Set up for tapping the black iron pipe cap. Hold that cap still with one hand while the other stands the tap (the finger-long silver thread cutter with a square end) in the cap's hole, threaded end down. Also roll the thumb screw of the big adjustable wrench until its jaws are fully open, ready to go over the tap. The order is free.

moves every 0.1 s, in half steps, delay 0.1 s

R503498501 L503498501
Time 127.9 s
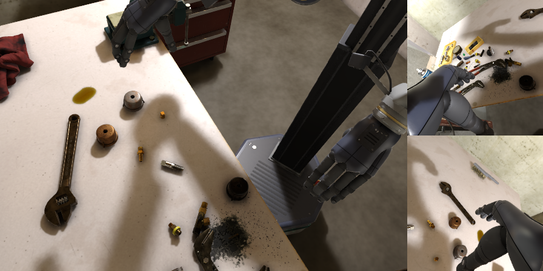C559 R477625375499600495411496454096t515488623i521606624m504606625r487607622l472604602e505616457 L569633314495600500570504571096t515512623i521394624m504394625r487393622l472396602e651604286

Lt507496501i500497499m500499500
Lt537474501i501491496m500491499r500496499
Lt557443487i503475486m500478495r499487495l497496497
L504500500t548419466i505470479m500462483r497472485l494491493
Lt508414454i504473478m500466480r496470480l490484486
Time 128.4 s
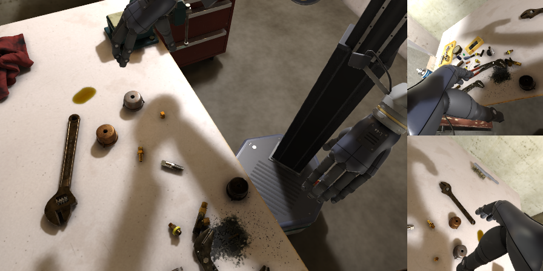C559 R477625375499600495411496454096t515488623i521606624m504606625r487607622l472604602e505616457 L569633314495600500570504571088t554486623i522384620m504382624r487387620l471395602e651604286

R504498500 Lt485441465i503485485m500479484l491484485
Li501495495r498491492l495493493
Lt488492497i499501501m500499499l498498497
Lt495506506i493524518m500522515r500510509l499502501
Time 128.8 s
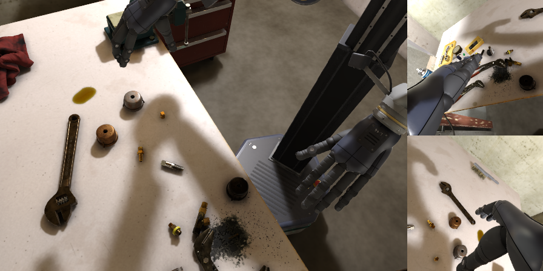C559 R477625375499600495411496454096t515488623i521606624m504606625r487607622l472604602e505616457 L569633314495600500570504571031t563401576i526360602m504348604r483357600l462380589e651604286

Lt493521512i491558527m500575518r502553522l502523513
Lt484535511i493577518m502600483r506592498l510562506
Lt472542500i497559504m503575454r507584457l515574475
Lt473535493m503530456r504544450l511548455
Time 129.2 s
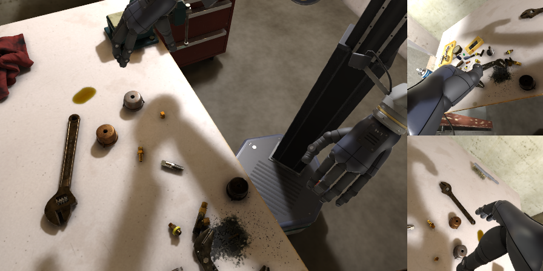C559 R477625375499600495411496454096t515488623i521606624m504606625r487607622l472604602e505616457 L569633314495600500570503571000t550419588i516417629m503426619r487416620l466413606e651604286

Li501510498l507515468
Lt490511498i500502499r500501492l503501489
Rt500501500i500499500m500499500r500499500 Lt494502497i500503499r500500495l501500495
R499502496t500509501i500491501m500491500r500491500l500493504 Lt497502498l500499496
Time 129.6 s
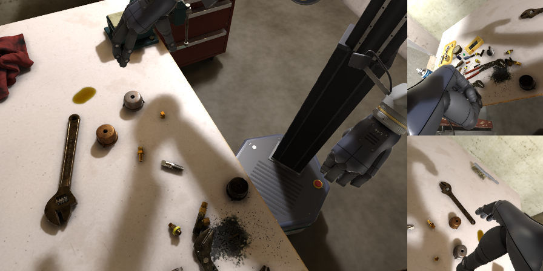C559 R477625375499600495411496454096t515488623i521606624m504606625r487607622l472604602e505616457 L569633314495600500570504571000t524454583i517450625m506456575r490460570l477462563e651604286

R492510490500502500500t500512501i500487501m500488500r500488500l500491505 Lt499501498i500502500
R481520480500506500500t500515501i500487501m500488500r500488500l501491504 Li500501500
R468530470500508500500t500513500i500488500m500488500r500488500l501490504
R458540459502510499500t500512500i500489500m500488500r500488500l500492502
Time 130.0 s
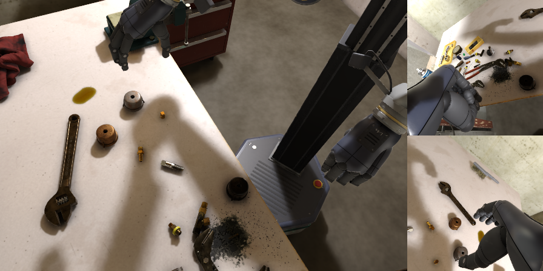C559 R475627373499600495411497455081t515498624i521594625m504596625r487596622l472597606e504617455 L569633314495600500570504571000t521456581i517452624m506456575r490460566l477461560e651604286

R450548451503512501500t500511500i500490500m500488500r500488500l500491501e479506459
R447554448501512502500t500505500i500496500m500495500r500495500l500495500e481508452
R445554449500512500500t500503500i500496500m500495500r500495500l500495500e483514447
R444552447500512500500t500499500i500499500m500499500l500496500e483510442
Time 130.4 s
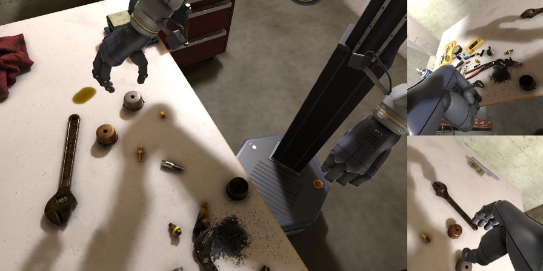C559 R463639362499600496407498464051t515514624i521580626m504581625r488581622l473584609e500619446 L569633314495600500570504571000t521456580i517453624m506456575r490460566l477461559e651604286

R444552447501514502500t500507499i500495499m500497499e484508438
R446554446501514502500t500502500i500499500m500498500e485508437
R446554446503512501500t500507500i500496500m500497500e488506434
R444552447503512501500t500498500i500501500m500499500e491504428 L503498501
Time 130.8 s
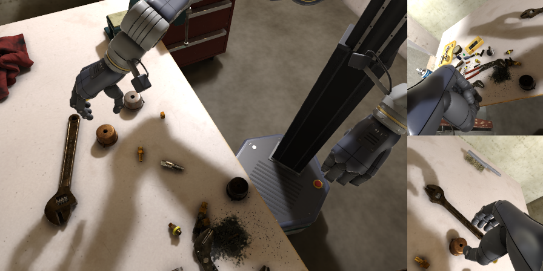C559 R451651350499600497404499473044t515518624i521576625m504578625r488578622l473580609e496621433 L569633314495600500570504571000t521456580i517453624m506456575r490460566l477461559e651604286

R444552447500514500500t500498500e494504425
R444554447500514500500m500501500e498502419
R444552447501514502500e504500412
R448548452501512502500e508496413
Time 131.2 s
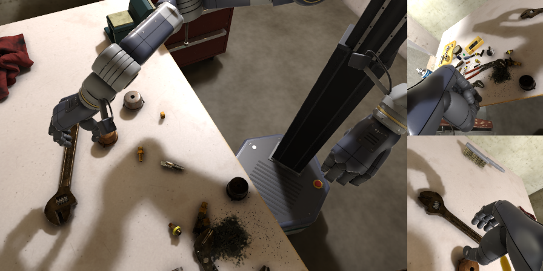C559 R438663338500600499402500482045t515517624i521577625m504577625r488578622l473580609e495621417 L569633314495600500570504571000t521456580i517453624m506456575r490460566l477461559e651604286

R455542458500510500500e513494415
R465528467498508501500e513492426
R478518477499506503500e513490445
R489508489
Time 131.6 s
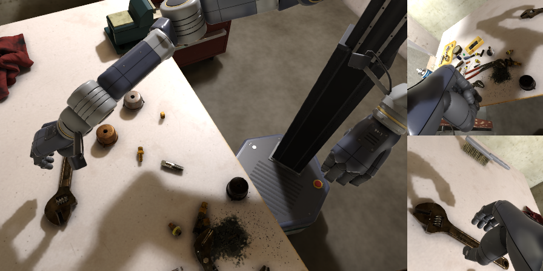C559 R427673329501600500401501490046t515517624i521577625m504577625r488578622l473580609e497620399 L569633314495600500570504571000t521456580i517453624m506456575r490460566l477461559e651604286

hold
hold
hold
hold
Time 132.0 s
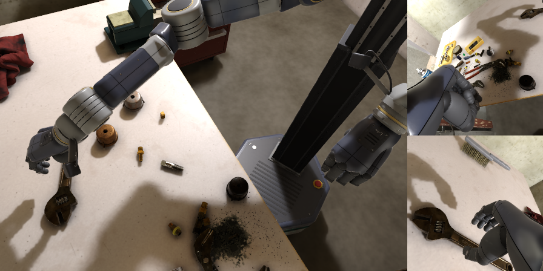C559 R426675327500600500400500491046t515517624i521577625m504577625r488578622l473580609e498619396 L569633314495600500570504571000t521456580i517453624m506456575r490460566l477461559e651604286

hold
R504498500
R507496501
hold
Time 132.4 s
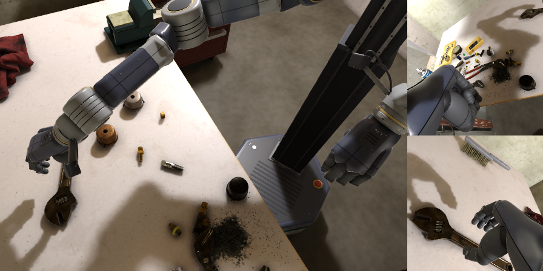C559 R426675327500600500400500491046t515517624i521577625m504577625r488578622l473580609e498619396 L569633314495600500570504571000t521456580i517453624m506456575r490460566l477461559e651604286

hold
hold
hold
R503502501
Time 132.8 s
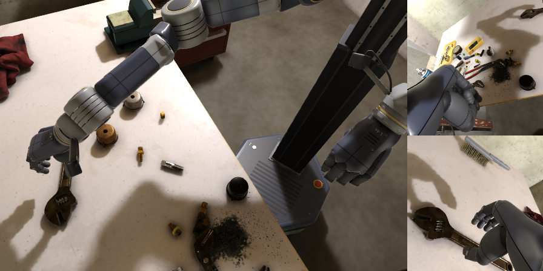C559 R426674327500600500400500491046t515517624i521577625m504577625r488578622l473580609e498619396 L569633314495600500570504571000t521456580i517453624m506456575r490460566l477461559e651604286

R503510501
R503520501
R503526501
R503530501
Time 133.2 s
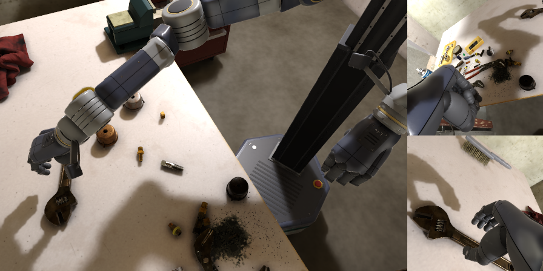C559 R426677327500600500400500491046t515517624i521577625m504577625r488578622l473580609e498620395 L569633314495600500570504571000t521456580i517453624m506456575r490460566l477461559e651604286

R503534501
R503532501
R503528501
R503522501
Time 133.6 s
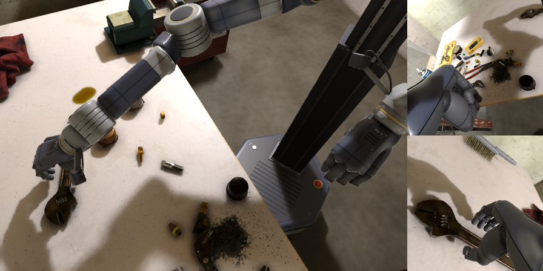C559 R426685327500600500400500491046t515517624i521577625m504577625r488578622l473580609e500623393 L569633314495600500570504571000t521456580i517453624m506456575r490460566l477461559e651604286

R503518501
R503512501
R503506503
R505504502
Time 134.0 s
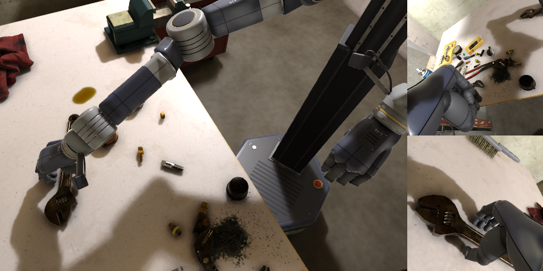C559 R426689327500600500400500491046t515516624i521577625m504577625r488578622l473580609e501625391 L569633314495600500570504571000t521456580i517453624m506456575r490460566l477461559e651604286

hold
hold
hold
R503502503t500504500i500496500m500496500r500496500l500495500
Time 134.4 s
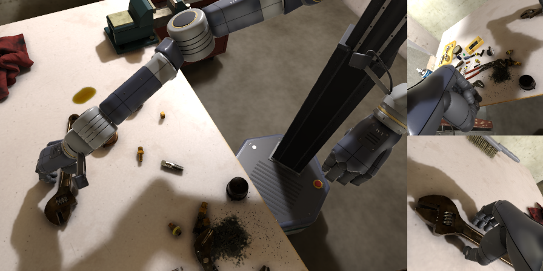C559 R426689327500600500400500491045t515517624i521577625m504577625r488578622l473580609e501625391 L569633314495600500570504571000t521456580i517453624m506456575r490460566l477461559e651604286

Rt500505500m500495500r500495500
Ri500495500r500495500l500495500
Ri500496500m500495500r500495500l500495500
Rt501504500i500496500m500495500r500495500l500495500
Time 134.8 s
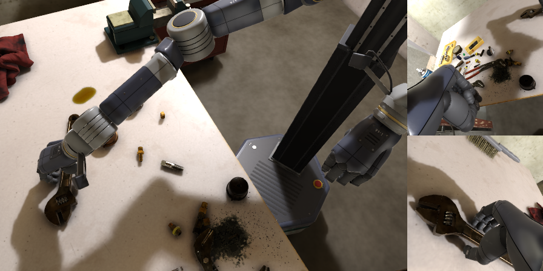C559 R426689327500600500400500491039t514519624i521573625m504573625r488573622l472575609e501625391 L569633314495600500570504571000t521456580i517453624m506456575r490460566l477461559e651604286

Rt501504500i500496500m500495500r500495500l500495500
Rt501500500i500496500m500495500r500495500l500495500
Rt500499500i500496500m500495500r500495500l500495500
Ri500496500m500501500r500497500l500495500
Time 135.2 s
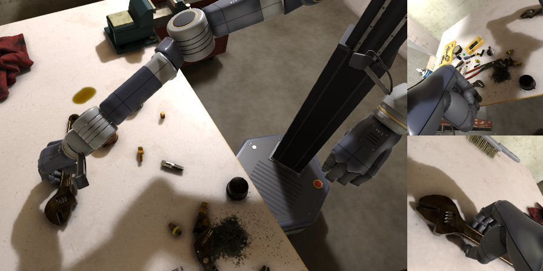C559 R426689327500600500400500491032t515520624i521568625m504567625r488567622l472569609e501625391 L569633314495600500570504571000t521456580i517453624m506456575r490460566l477461559e651604286

Ri500496500m500501500r500500499l500495500
R503502503i500495500m500502500r500501500l500495500
Ri500495500l500495500
Ri500495500l500495500
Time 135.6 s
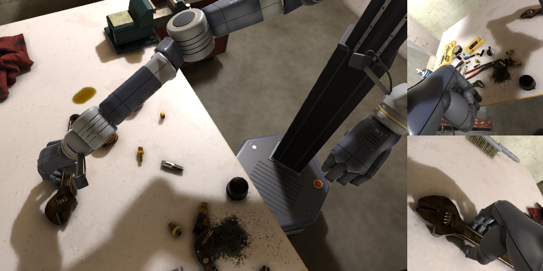C559 R426689327500600500400500491031t515519624i521565625m504567625r488565621l472563609e501625391 L569633314495600500570504571000t521456580i517453624m506456575r490460566l477461559e651604286

Rt501510499i500496499m500498500r500499500l500501500
Rt502524495i500490496m500494498r500497499
Rt503534488i499484493m500491496r500495498
Rt503533488i499482493m500492497r500495499
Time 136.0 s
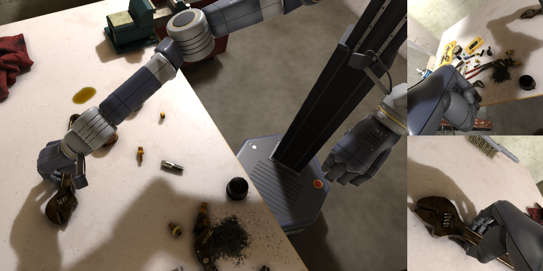C559 R425689327499600500400499491023t515525624i521561625m504565625r488565622l472561609e501625391 L569633314495600500570504571000t521456580i517453624m506456575r490460566l477461559e651604286

Rt503533487i499478491m500491497l501498500
hold
Rr501495499
Ri497479492
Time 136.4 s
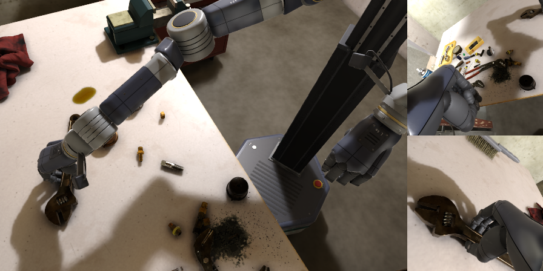C559 R426689327499600500400499491020t515527624i523562625m504563624r487563621l473560609e501625391 L569633314495600500570504571000t521456580i517453624m506456575r490460566l477461559e651604286

R505500502
R505494502
R504484505
R502464506
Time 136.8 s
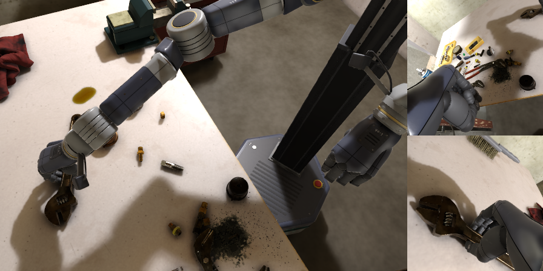C559 R426689327500600500400500491020t515527624i519562625m503562624r488562622l473559609e501625392 L569633314495600500570504571000t521456580i517453624m506456575r490460566l477461559e651604286

R503444501
R511436500498494501500i501477491m501492497r500496499
R522438500500488500500
R532450498500482500500e489492530
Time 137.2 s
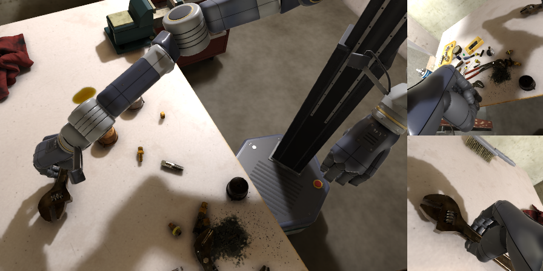C559 R426681327500600500401500490020t516528624i518563626m503562624r488561621l473559609e499623396 L569633314495600500570503571000t521456580i517453624m506456575r490460566l477461559e651604286

R539468495500474500500e491498536 L503500501
R547486498500468500500t501532487i504476490e495512541 L494506500500500504500
R554494495500464500500e499518541 L481514501499502509500
R556496495500464500500e500514537 L466524501500504515500
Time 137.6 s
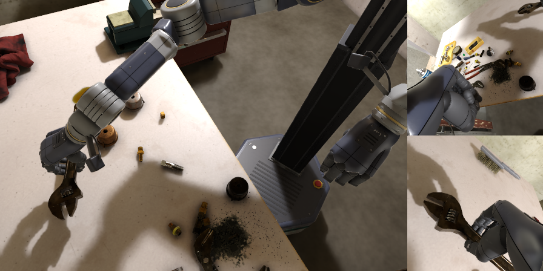C559 R434675327500600500404500472020t517528624i519563626m504562624r488559621l473559609e497623405 L568634314494600500570504571000t521456580i517453624m506456575r490460566l477461559e651605286

R556496495500464500500t499533486i494480491e502512536 L451534500500506522500
R557496497500462500500e504516531 L435544500498508527500
R557496497499462498500t504532487r500497499e504514526 L425550502497508531500
R554496495499464498500t508533487i499477491m501488496r500498499l500499500e503510523 L421554502500508532500
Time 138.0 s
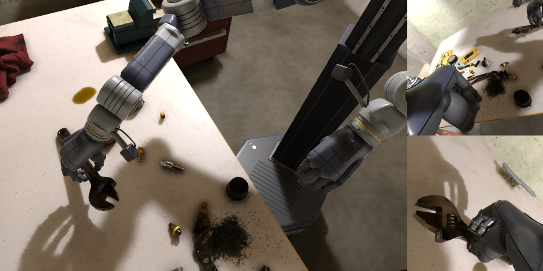C559 R445676325499600500416500446019t511528623i521561626m504563625r488558621l473559609e497627414 L556641314480598500572515568000t521456580i517453624m506456575r490460566l477461559e649613288

R554508495500464500500t506516493i500487496m500494499l500496500e504512520 L418554501500510532500
R554510495500464500500t506516493i500486495r500499500l500495500e505510517 L417554497498510533500
R552506496501464497500t502491506i502502502m499500503r500499502l500495500 L418554499499508535500
R551506497501466497500t503493506i503500502m500500503 L418556501499508535500
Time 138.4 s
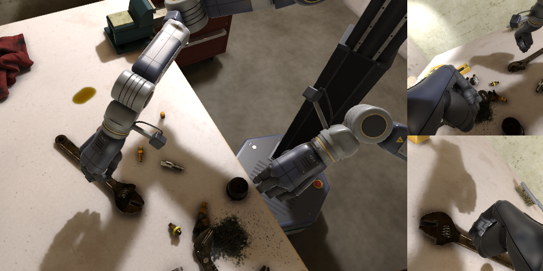C559 R457676324499600500434499425000t512546618i518551623m504554623r488556620l473556609e498630420 L537653313457590502571532563000t521456580i517453624m506456575r490460566l477461559e647627292

R536506498500476500500t503496505m500498502r500497501 L444540499499506524500
R517502500t501502501i500497500m500496500r500495500 L478516500
Rt501506498i500496499m500498499 L500500500500500504500
Rt502520492i499489496m501494497r500498500 L504498500
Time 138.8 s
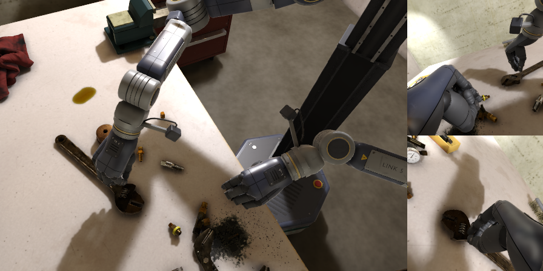C559 R464677323499600500449500414000t515540625i521552626m504552626r488553622l473553609e499631422 L524661314443582504568544559000t521456580i517453624m506456575r490460566l477461559e644638298

Rt503525489i499485494m501494497
Rt503518492i499489495m500496498
R501498502t502507497i498496498m500502500r499506501l499505501
R499500503t500486501i498513501m499515502r499517501l498512501
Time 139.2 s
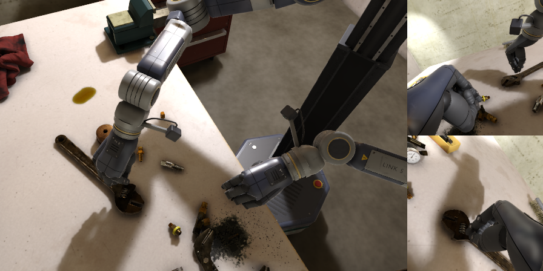C559 R464677323500600500449500414000t515546622i524549625m504551625r488551622l473553609e499631422 L524661314443582504567545559000t521456580i517453624m506456575r490460566l477461559e645639299

R493500503500504500500t500471502i499525501m499527503r500522501l499521501
R489502504500506500500t501472502i501523501m500520500r501515499l501520499
R487502505500506500500t500482500i499516499m500512498r501509499
R483504507500506500500t500493500i499506499r500506499l501507499
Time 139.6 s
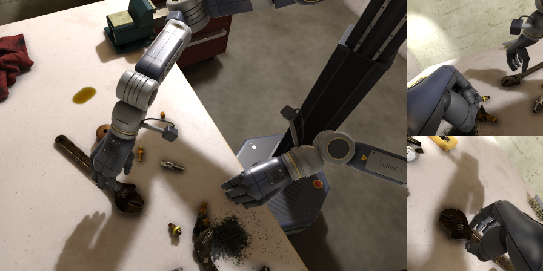C559 R462678324500600500447500415035t514523624i522572626m503574627r487572623l471573610e499631421 L524661314443582504567544559000t521456580i517453624m506456575r490460566l477461559e645639299

R481504507500506500500t501498500m500502500
R483504505500508500500
R483504505501508502500
R483504507501506502500
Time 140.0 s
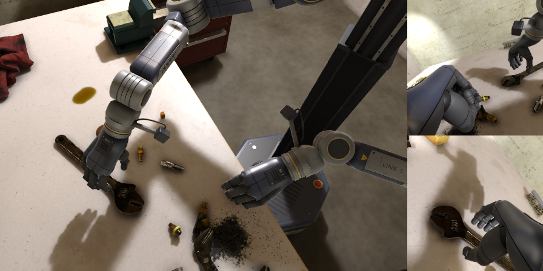C559 R458679325500600500442500418046t515516624i521577625m504578625r488577622l472580609e499631421 L524661314443582504567544559000t521456580i517453624m506456575r490460566l477461559e645639299

R485504506500506500500
R487502505500506500500
R491502504
R495500504498502501500
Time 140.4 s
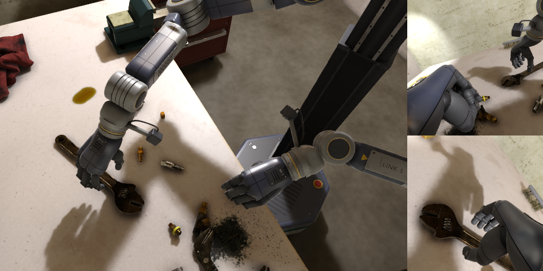C559 R454681326500600500439500421046t515516624i521577625m504578626r488578622l472580609e499631420 L524661313443582504567544559000t521456580i517453624m506456575r490460566l477461559e645639299

hold
hold
hold
R503502501
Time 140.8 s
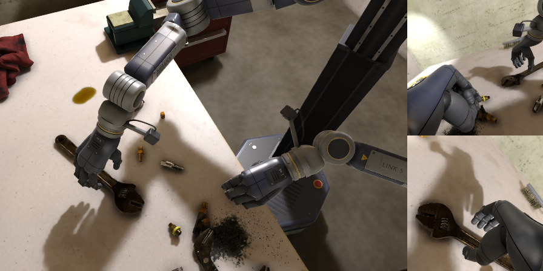C559 R453681327500600500438500422046t515516624i521577625m504578626r488578622l472580609e499632420 L524661314443582504567544559000t521456580i517453624m506456575r490460566l477461559e645639299

R500508500
R500514500
R501518502
R501522502
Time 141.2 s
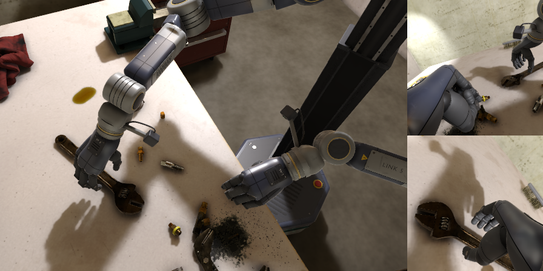C559 R452683326500600500438500422046t515516624i521577625m504578626r488578622l472580609e499633420 L524661314443582504567544559000t521456580i517453624m506456575r490460566l477461559e645639299

R501522502e501504493
R503522501e500502494
R503518501
R504512500
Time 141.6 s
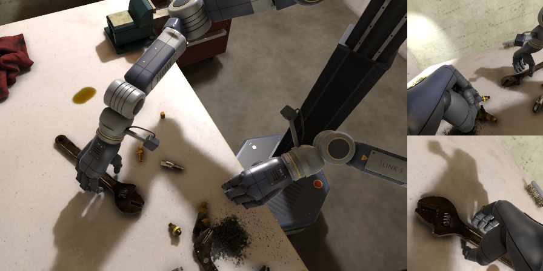C559 R452687327500600500438500422046t515516624i521577625m504578626r488578622l472580609e500634419 L524661313443582504567544559000t521456580i517453624m506456575r490460566l477461559e645639299

R503506501
hold
hold
R503504501t499500500i499500500
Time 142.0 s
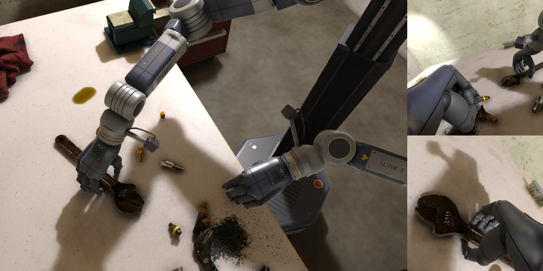C559 R452689327500600499438499422046t515516624i521577625m504577625r488578622l472580609e500634419 L524661314443582504567545559000t521456580i517453624m506456575r490460566l477461559e644639299

R503502501t500505500i499496500m500496500r500496500l500496500
Ri500495500m500495500r500495500
Ri500495500m500495500r500495500l500495500
Rt500505500i500495500m500495500r500495500l500495500
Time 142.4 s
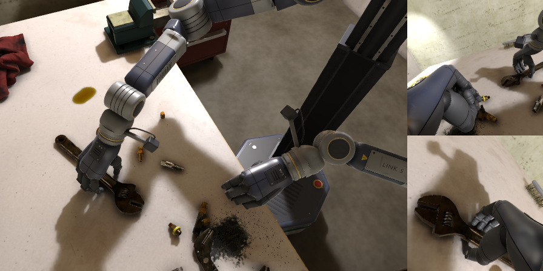C559 R452689327500600500438500422042t515518624i521575625m504574625r488574622l472577609e500634419 L524661313443582504567544559000t521456580i517453624m506456575r490460566l477461559e644639298

Ri500495500m500495500r500495500l500495500
Rt500504500i500494500m500495500r500495500l500495500
Rt500505500i500494500m500495500r500495500l500495500
Rt500505500i500494500m500495500r500495500l500495500
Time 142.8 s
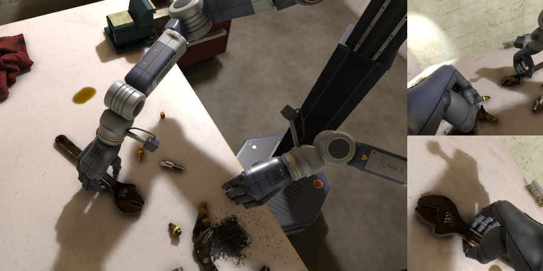C559 R452689327500600500438500422034t515520624i521570626m504568625r488569622l472571609e500634419 L524661314443582504567545559000t521456580i517453624m506456575r490460566l477461559e644639298

Rt500506500i500494500m500495500r500495500l500494500
Rt500506500i500494500m500499500r500495500l501494500
Rt500506500i500493500m500501500r500494500l501494500
Rt500508498i500495498m500497499r500499499l500495500
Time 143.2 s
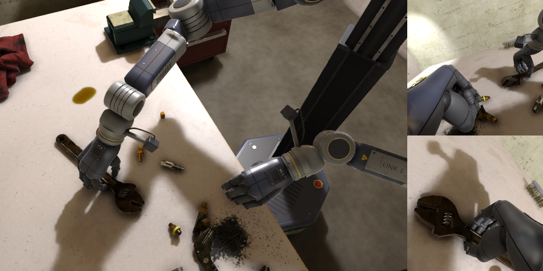C559 R452689326500600500438500422024t515524625i521563626m504563626r487563622l472563609e500634419 L524661313443582504567544559000t521456580i517453624m506456575r490460566l477461559e644639298

R505504502t502522494i500489496m501493498r500496498
Rt503535487i499483493m501490496r501495498
Rt504537484i499481492m501490496
Rt504538484i499479492m500489496l500498500
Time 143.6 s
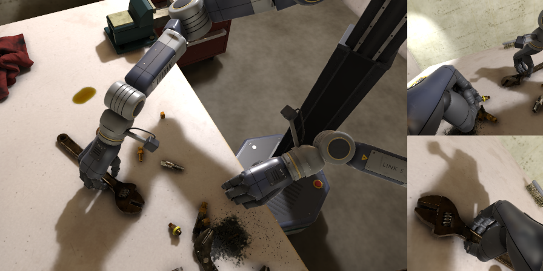C559 R452689327500600500438500422021t515526625i521561626m504562625r487561622l472558609e500634419 L524661314443582504567545559000t521456580i517453624m506456575r490460566l477461559e644639298

R503502501
hold
Ri497479491
hold
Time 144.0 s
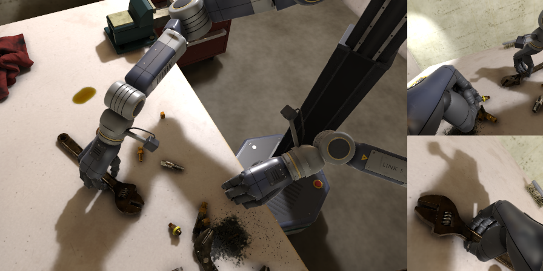C559 R452689327500600499438499422020t516526624i523561626m504561625r488561622l472557609e500634419 L524661314443582504567544559000t521456580i517453624m506456575r490460566l477461559e644639298

R504498500 L498502501
R503492501 L492506501
R504480500 L483512500499502503500
R508470499500500500500 L477516501500502506500
